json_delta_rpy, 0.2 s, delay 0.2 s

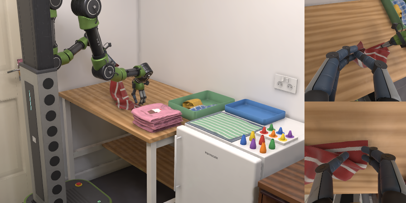R 509 -81 35, 0 -1 -100, 9 -100 1, 30, tips 0 -24 146, 12 23 147, -12 23 147. L 487 171 238, 58 -27 -76, -36 -93 6, 0, tips 0 5 143, 12 -3 146, -12 -4 146. Base. Camera -1033 -2223 956, 58 75 -33, 79 -61 0

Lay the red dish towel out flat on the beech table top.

{"right": {"position": {"x": 0.2, "y": -0.2, "z": -0.6}}}
